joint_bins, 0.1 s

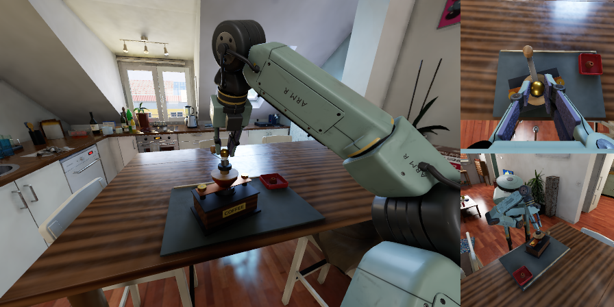R joints 46 123 -45 92 -68 103 37, 653 130 226, 44 23 -87, 47 -88 1, 25. Torso joints 600. Base. Head 13 19. Camera 247 21 353, 92 21 -32, 22 -97 0

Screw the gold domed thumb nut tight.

123 126 129 130 120 136 143 76 129 128 128 128 128 128
